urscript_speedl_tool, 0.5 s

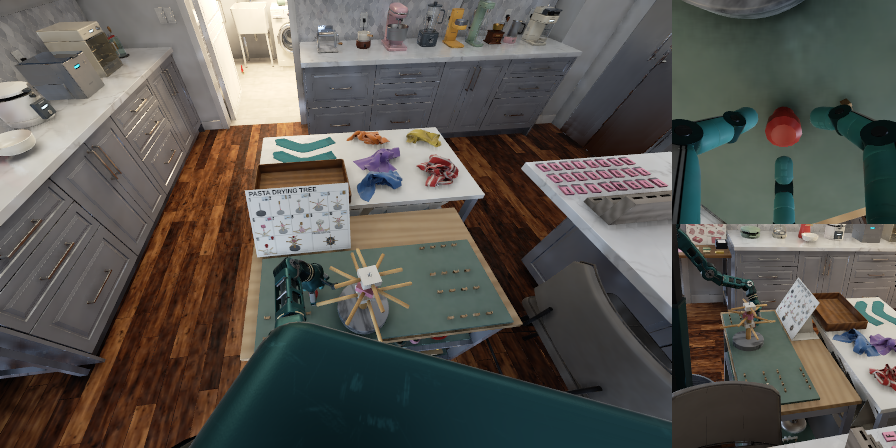R -86 876 401, 0 100 0, -80 0 -60, 54, tips 0 -35 152, 31 18 153, -31 18 153. Base. Head -75 50. Camera 935, 0 77 64, 100 0 0

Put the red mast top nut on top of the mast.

speedl(in_tool([0.001, 0.000, 0.020, 0.00, 0.00, 0.00]), a=5)
rq_move(161)
set_thumb([0.000, 0.000, 0.000])
set_index([0.000, 0.000, 0.000])
set_middle([0.000, 0.000, 0.000])
set_base([0.000, 0.000, 0.000])
set_head([0.00, 0.00])
